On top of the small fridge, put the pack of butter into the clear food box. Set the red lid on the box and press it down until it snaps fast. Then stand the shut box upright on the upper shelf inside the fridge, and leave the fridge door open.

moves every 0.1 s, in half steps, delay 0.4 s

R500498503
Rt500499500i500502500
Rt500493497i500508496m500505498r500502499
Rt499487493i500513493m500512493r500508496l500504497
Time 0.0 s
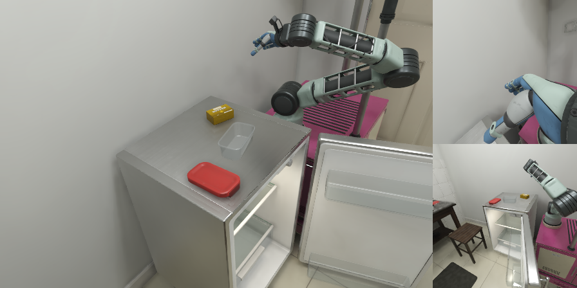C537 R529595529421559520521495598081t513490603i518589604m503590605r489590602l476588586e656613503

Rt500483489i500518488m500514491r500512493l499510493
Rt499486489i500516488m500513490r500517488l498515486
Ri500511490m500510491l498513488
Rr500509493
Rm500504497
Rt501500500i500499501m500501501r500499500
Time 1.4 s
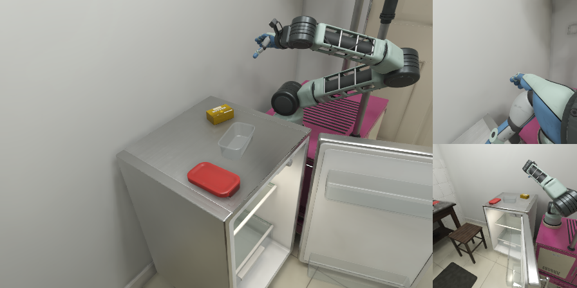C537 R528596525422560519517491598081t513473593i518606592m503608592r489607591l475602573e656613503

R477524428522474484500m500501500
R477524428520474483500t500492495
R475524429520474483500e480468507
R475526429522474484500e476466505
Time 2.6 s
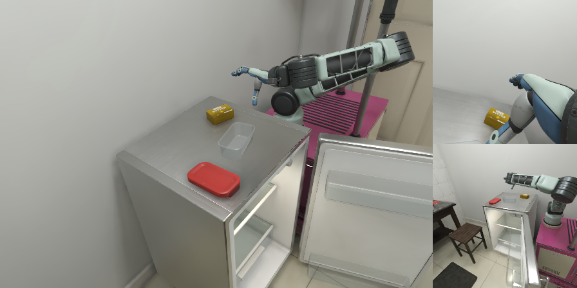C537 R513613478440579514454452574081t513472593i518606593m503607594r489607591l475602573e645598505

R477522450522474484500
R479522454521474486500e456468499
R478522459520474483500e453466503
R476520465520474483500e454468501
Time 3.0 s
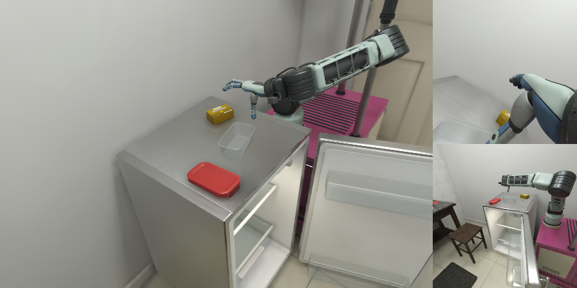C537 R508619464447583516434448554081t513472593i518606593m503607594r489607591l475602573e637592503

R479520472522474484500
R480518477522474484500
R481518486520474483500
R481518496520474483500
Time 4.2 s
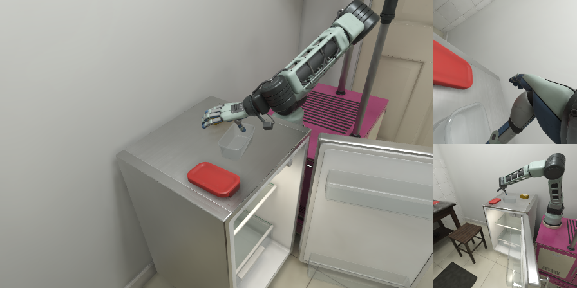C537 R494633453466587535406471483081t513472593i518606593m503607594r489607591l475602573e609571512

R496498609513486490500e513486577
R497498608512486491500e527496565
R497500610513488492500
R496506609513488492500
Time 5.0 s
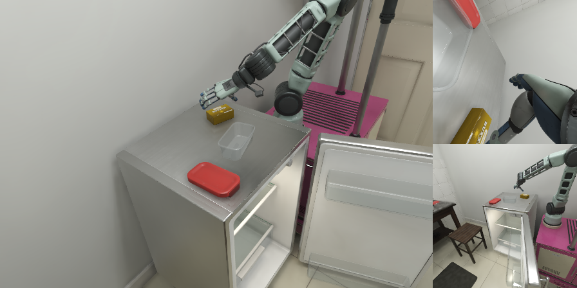C537 R492634499470584546411493454081t513472593i518606593m503607594r489607591l475602573e608559548

R500522503
R502508501
hold
hold
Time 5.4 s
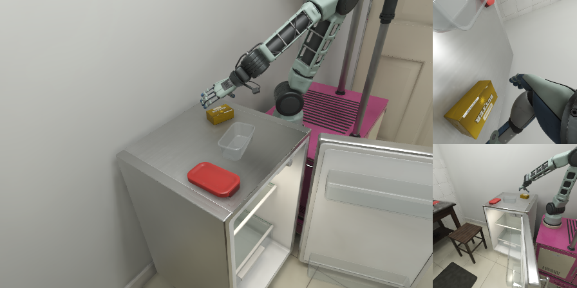C537 R491643514470582549415500448081t513472593i518606593m503607594r489607591l475602573e609559552

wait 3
R502496501
hold
hold
Ri500499501m500499501r500499501
R502506501t500501501m500499500r500497502l501498502
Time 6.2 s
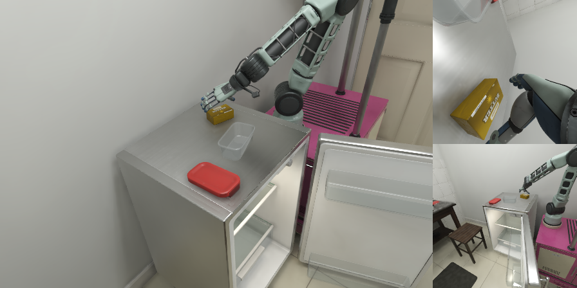C537 R491646515471582549414500448081t513472593i518606593m503607594r489607591l475602573e609559550

R503516502t500506504i500496502m500498501r500497502
R505528504t500502502i500498501m500499500
R505536506t500505503i500496502m500498501l500499501
R504532505t500499500i500500501m500498502
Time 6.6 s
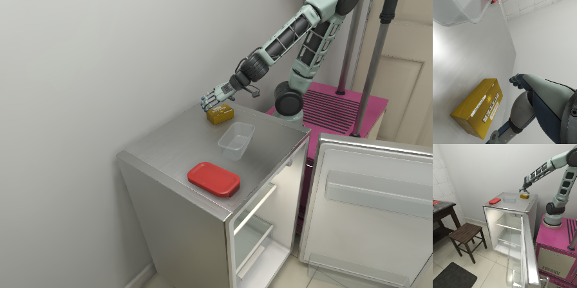C537 R491646515471582549414500448081t513472593i518605594m503606595r489606592l475602574e609559550

R502520504t500501500m500500501r500496503l501496504
R502510501t500505503i500497502m500498501r500495504
R502504501t500503502i500494504m500495503r500495503l500496503
Rt500497498i500498501r500495503l500496504
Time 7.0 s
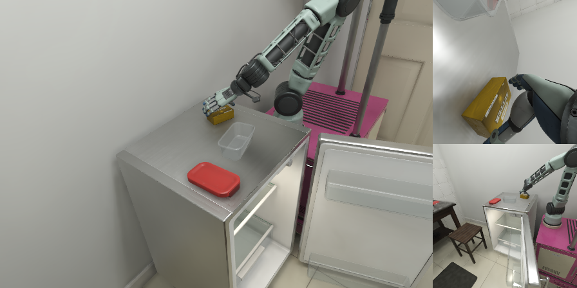C537 R492653516470582549414500448081t513477596i517602596m503604595r489604593l476600576e608559547

Rm500496503r500495503l500495504
Rm500496503r500496503l500495504
Rm500496503r500495503l500496503
Rm500496503r500495503l500495503
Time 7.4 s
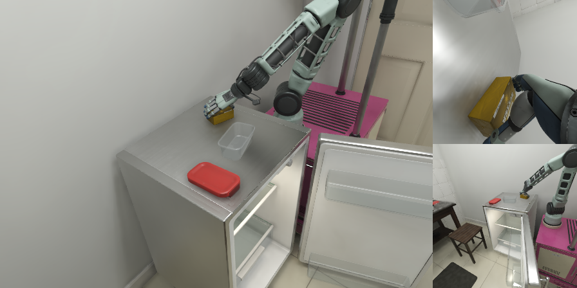C537 R492655516470582549414500448081t512478597i517602597m503601598r490599597l476595580e608559544

Rm500495503r500499500l500496503
Rm500495503
Rm500497501r500501499
Rt500505503i500497501r500499500l500503498
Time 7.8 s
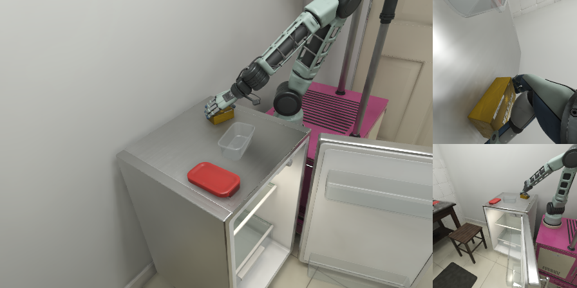C537 R492655516470582549414500448081t512474594i517601597m503596602r489594600l476590584e608559544

Rt500511506i500494503m500497500
R502498501t501515507i500492503m500495500r500498501
R502488501i500494503
R502472501t501512504i500492504m500492502l500498501
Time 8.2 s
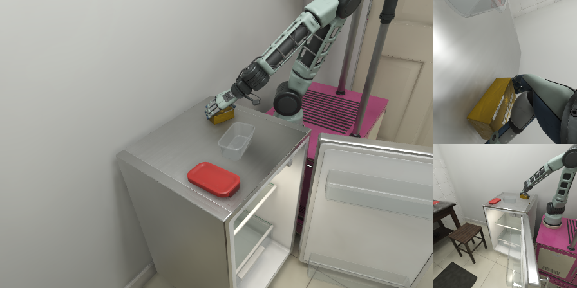C537 R492655516470582549414500448081t512474594i517600597m503593604r489594600l476586587e608559544

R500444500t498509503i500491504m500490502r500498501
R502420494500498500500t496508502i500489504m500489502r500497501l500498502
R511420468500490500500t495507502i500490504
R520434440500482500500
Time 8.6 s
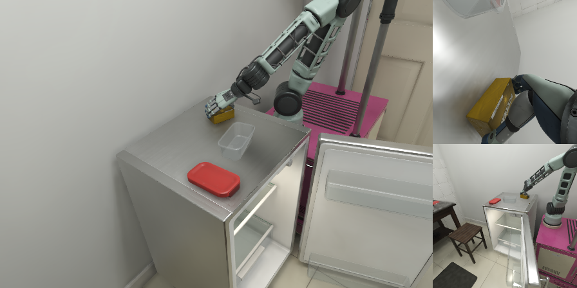C537 R492654516471582549414500448081t515484600i517597599m503592603r489593601l476590585e608559545

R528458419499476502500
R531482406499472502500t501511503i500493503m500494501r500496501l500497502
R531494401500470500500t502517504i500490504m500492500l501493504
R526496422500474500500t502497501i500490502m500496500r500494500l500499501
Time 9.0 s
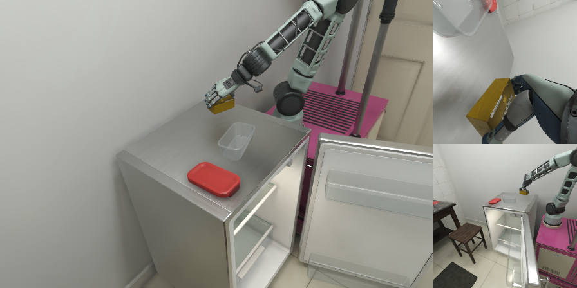C537 R493639511468582547417500444081t513486601i517593601m503590605r489591601l476587586e610559555

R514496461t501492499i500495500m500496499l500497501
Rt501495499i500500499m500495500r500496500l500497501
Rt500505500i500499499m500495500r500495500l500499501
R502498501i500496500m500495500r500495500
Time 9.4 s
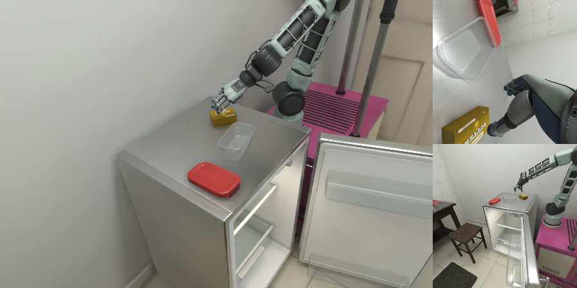C537 R499635490459582540431500428065t512501605i517581606m503577606r489587602l477582589e607558559

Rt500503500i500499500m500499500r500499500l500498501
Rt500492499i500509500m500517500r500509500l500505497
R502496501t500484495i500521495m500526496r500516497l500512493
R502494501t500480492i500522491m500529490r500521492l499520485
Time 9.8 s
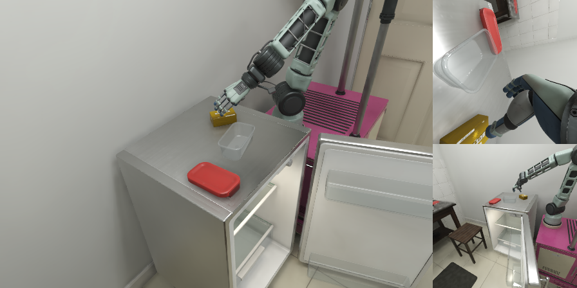C537 R500635488457582538433500426064t513497605i517576605m503572606r490580602l476581589e605557559

R500492503t499483490i500519489
Rt498489493m500511493r500509494
Rt500495496r500506496l499504496
R500498500m500502499
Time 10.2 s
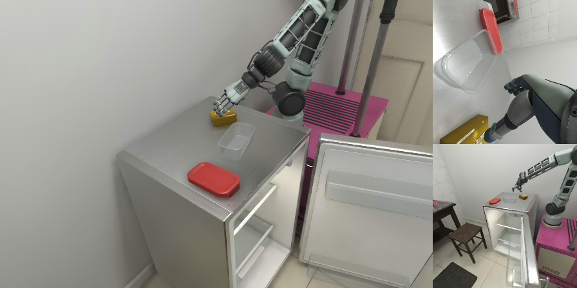C537 R500634488457582538433500426081t513488602i517590603m503591604r489591601l476590584e605557559

hold
Rt501499499i500502499m500501499r500502499l500503497
R502498504500502500500t500497497i500503498m500502498r500503498l499503496
R500500510497506498500r500502498
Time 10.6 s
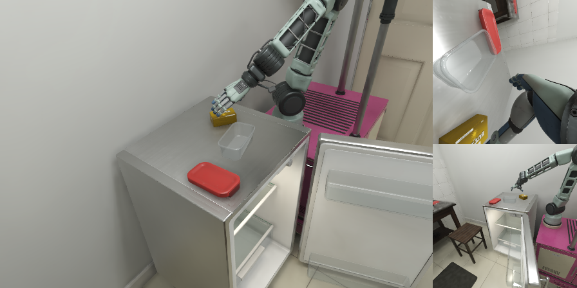C537 R500634488457582538433500426081t512474594i517604594m503606595r489605593l476600576e605557559

R497502518494512495500
R495502526489520494500
R494504535486526492500
R492504541484528491500
R490506543484530491500
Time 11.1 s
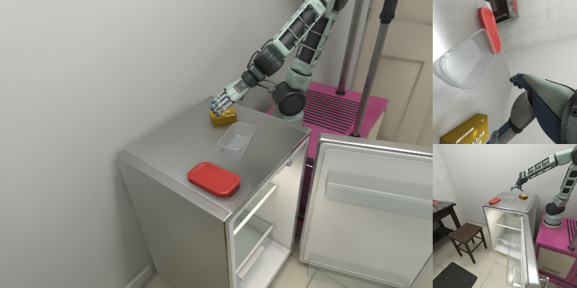C537 R500634488459583538431500427081t512471591i518607592m503608594r489608591l475602574e606557559

R490506543483532490500
R489506544483532490500
R489506544484530491500
R492516541484528491500
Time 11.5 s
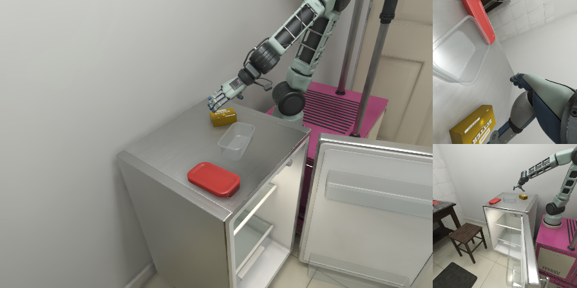C537 R499635495470588536420497441081t512471591i518608592m503608593r489608590l475602574e607558559

R494530535487526490500
R496536525492518494500
R499532512
R500520503
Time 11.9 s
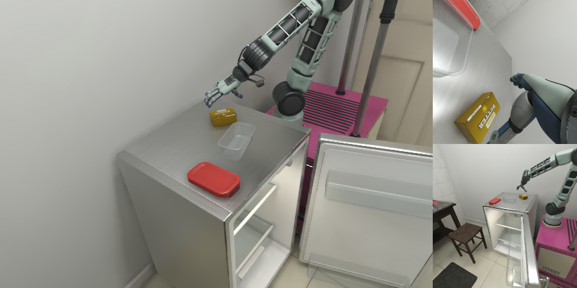C537 R497637504485594530408498461081t512471591i518608592m503608593r489608590l475602574e608558559

R500508500
hold
R502498501
hold
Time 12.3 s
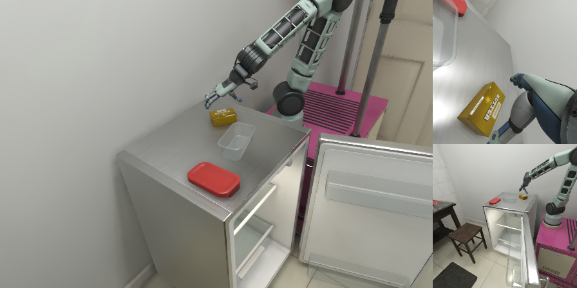C537 R496644510493597525403500474081t512471591i518608592m503608593r489608590l475602573e606558557

R502502501
R502510501
R500524500
R500536500498500499500
R500534500
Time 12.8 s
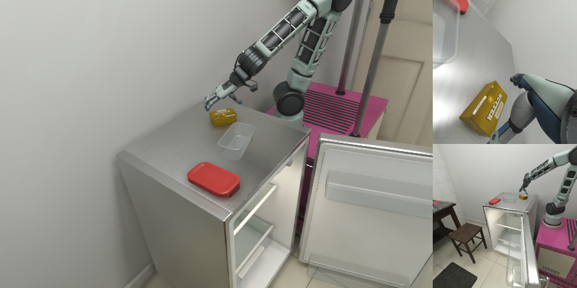C537 R496646509493596525403500474081t512471591i518608592m503608593r489608590l475603573e606558556

R500524500t500501501i500499501m500499501r500499501l500499501
R502514501t500505504i500495504m500495504r500495504l502495505
R502506501r500495504l501495505
Ri500495504m500495504r500495504l501495505
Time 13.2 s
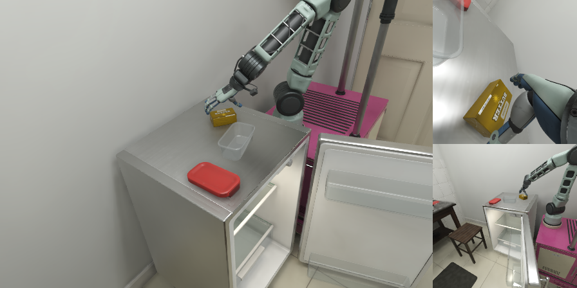C537 R496651509493597525403500474081t512471591i518608592m503608593r489608590l475603573e604557554

Ri500495504m500495504r500495504l500495504
Rt500502502i500494504m500495504r500494504l500494505
Ri500499500m500494503r500494504l500496503
Rt500502502m500494503r500494503l500495504
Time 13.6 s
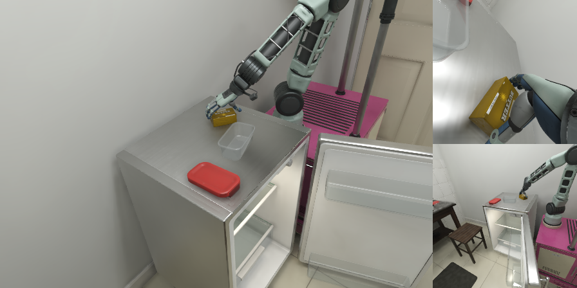C537 R496655509493597525403500474081t512474594i517604595m503604596r489604593l476597579e602557553

Rt500503502m500494503r500494503l500495503
Rt500505503m501500500r500494503l500495503
Rt500505503m500502499r500495502l500496502
Rm500500499r500499500l500497501
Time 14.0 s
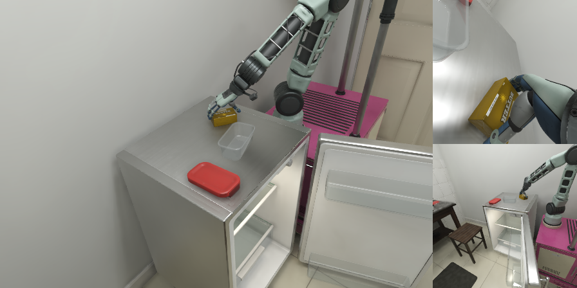C537 R496655509493597525403500474081t512477596i517600598m503598601r489598598l476591584e602557553

Rt500506502i500498501m500496501r500499500l499507496
R500500500t500512504i500494503m500494502r500498501l499509495
Rt501516504i500492503m500494502
Rr501496501
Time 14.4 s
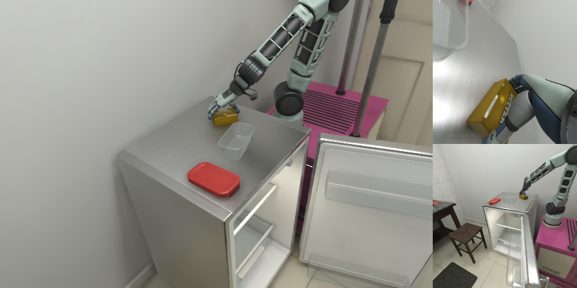C537 R496655509493597525404500474081t512481599i517601597m504596602r489593601l477583588e602557553

R502492501t500515504i500494503m500491503r501495502l500499500
R502480501t499513503m500490503r501494502
R502454501
R500426500t498513503m500492501l499502499
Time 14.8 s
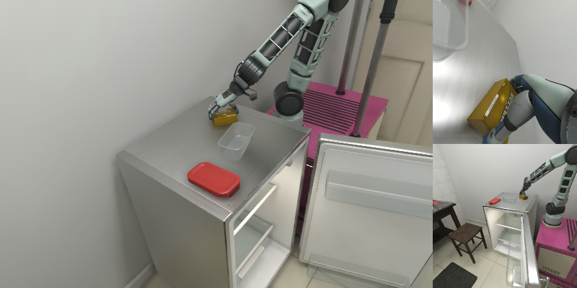C537 R496655509493597525403500474081t513486601i517596599m503594603r489594601l476588585e602557553

R505418484502492501500t497513503r501495501
R513428460502480501500
R517450443500470500500
R520474433500464500500
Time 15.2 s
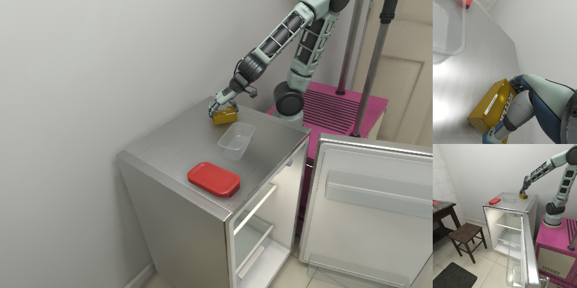C537 R496650509494597525403500474081t514487602i518595600m503593604r489593601l477585587e604557555

R520490430500464500500
R521494428499462502500t496512502m501492501
R520494430498462499500
R521492428498462499500
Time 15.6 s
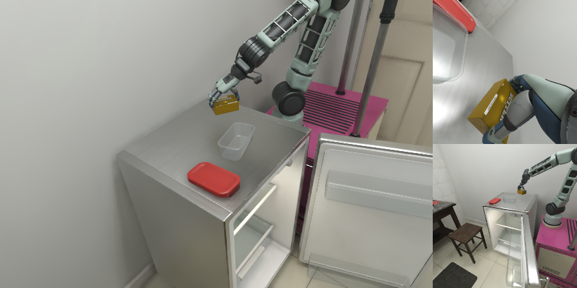C537 R498636501490597524408500461081t513487602i518595600m503593604r489592601l476588586e606557561

R520492430500464500500
R521492431499464502500
R519494434497464500500
R518498439498468499500
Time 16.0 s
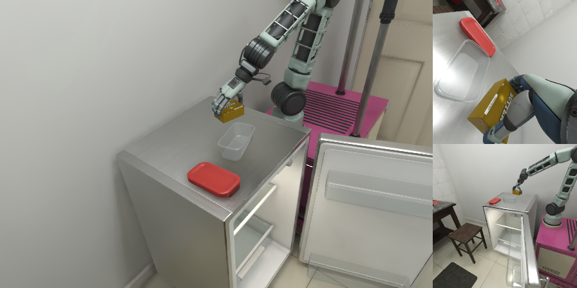C537 R502635486484597520423500437081t513488602i518595600m503593604r489593601l476588586e598555565

R513504452500476500500
R508512473500486500500
R504510491500494500500
hold
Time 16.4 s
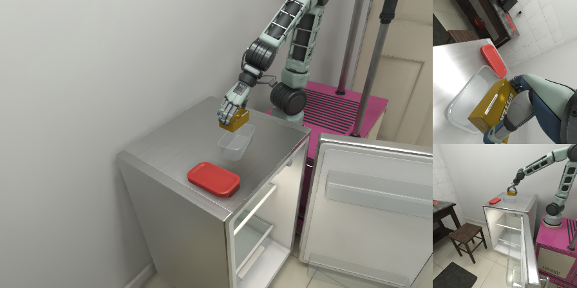C537 R506634470479597515443500418081t513488602i518596600m503594603r489593601l476588586e588554564

R503498500
hold
Rt496511502r501493502
R500500503497498498500
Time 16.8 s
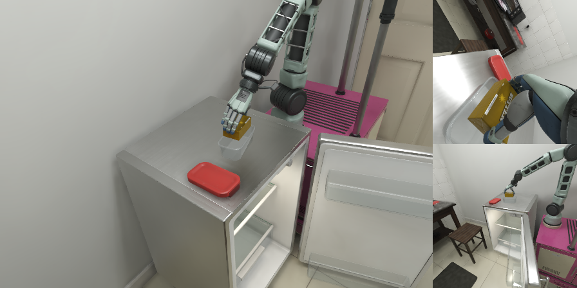C537 R507636463477597512454500411081t513488602i518596600m503594603r489593601l476588586e582553562

R498508503496496495500
R498526503498496493500
R499550502499498494500
R500560503500498497500
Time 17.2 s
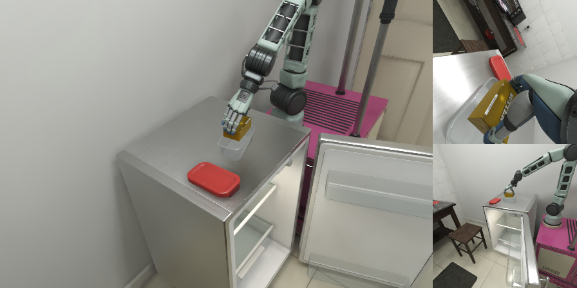C537 R507636463477597512454500411081t512488602i518596600m503593603r489593601l476588586e582553562

R502556501
R502542501498500499500t498511502
R502524501
R502512501
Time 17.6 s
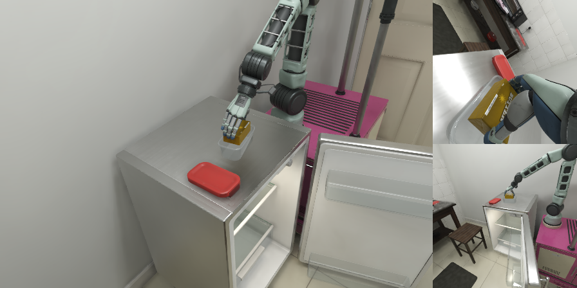C537 R507643463481598510456501410081t512488602i518595600m503593603r489593601l476588586e579553561

hold
hold
Rt499507501i499497501m501494501r500495502
Rt500502500i500499500m500498500r500498501
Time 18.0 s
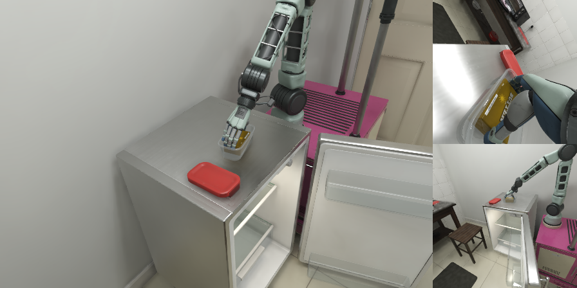C537 R507653463482598509457500410081t512488602i518595600m503593603r489593601l476588586e574553558

R502496501t500499499i500501499m500501499r500501499l500501499
R502492501t499497499i500502499m500502499r500502498l500502498
R503484500t499497498i500503498m500503498r500503498
R503472500t498497499i500503498m500503498r500503498l500503498
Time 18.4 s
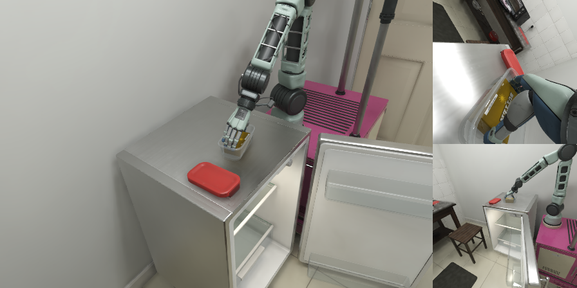C537 R507653463482598509456500410081t513488602i518596600m503594603r489593601l476588586e574553558

R500450500t497498499i500501499
R496432495t500497499i500502499m500505497r500506496l500508494
R486436469502506501500t503492495i500504498m500507495r500508495l499511491
R471456441502510504500t503493496l499510492
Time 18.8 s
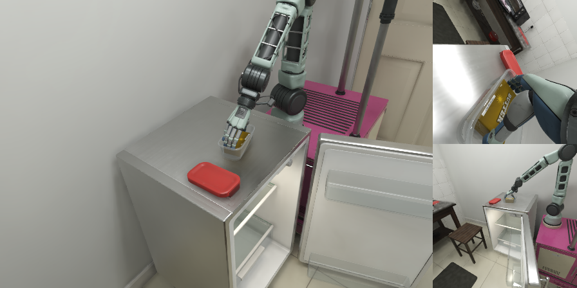C537 R507651463482598509457500410081t513484600i518599598m503597601r489596599l477587586e575553558

R461482421502512504500t500495496
R457498413502514504500t499498498
R456506412502514504500l499503497
R455510409502514504500l500502498
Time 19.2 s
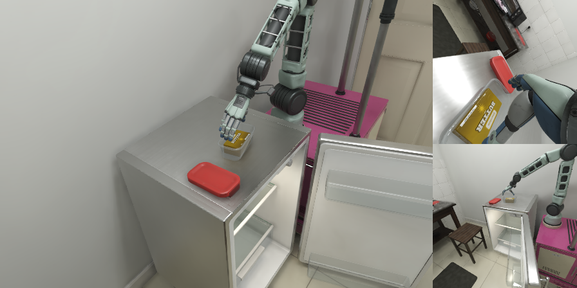C537 R505639458481598511454501411081t513478597i518602596m503603597r489603594l477595581e577553560

R454512411502516504500
R457516413501514506500e422534424
R469534434499510504500
R480550457500508503500
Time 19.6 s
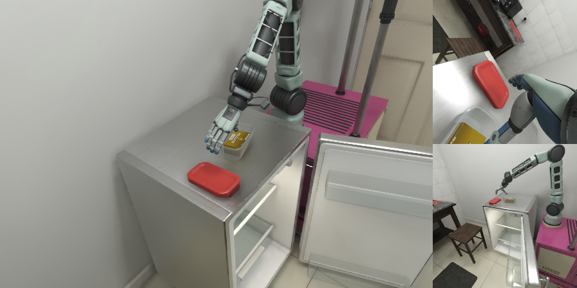C537 R495639439480597514445501416081t513475594i518604595m503605596r489605593l475600576e558554547

R491542478
R499528494
R502512501
hold
